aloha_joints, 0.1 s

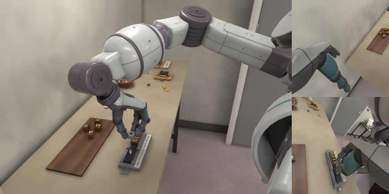R joints 144 -9 -100 84 121 -115 -161, 561 219 89, 0 0 -100, -30 -95 1, 16, tips 22 38 154, 34 75 155, 9 74 155. L joints 40 77 43 105 82 -102 6, 541 649 266, 0 0 -100, -100 0 0, 119, tips 21 14 152, 30 -130 154, 6 -130 154. Torso joints 283. Camera 152 637 519, 56 -68 -46, -77 -63 -1
[0.702, 1.343, 0.750, 1.838, 1.428, -1.779, 0.113, 1.00, 0.021, 0.014, 0.152, 0.030, -0.130, 0.154, 0.006, -0.130, 0.154, 2.510, -0.160, -1.738, 1.471, 2.110, -2.013, -2.805, 0.14, 0.022, 0.038, 0.154, 0.034, 0.075, 0.155, 0.009, 0.074, 0.155, 0.283]

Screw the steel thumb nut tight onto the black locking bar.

[0.703, 1.344, 0.748, 1.838, 1.429, -1.777, 0.114, 1.00, 0.021, 0.014, 0.152, 0.030, -0.130, 0.154, 0.006, -0.130, 0.154, 2.495, -0.204, -1.740, 1.492, 2.051, -2.002, -2.863, 0.01, 0.023, 0.054, 0.149, 0.033, 0.069, 0.153, 0.009, 0.067, 0.152, 0.283]
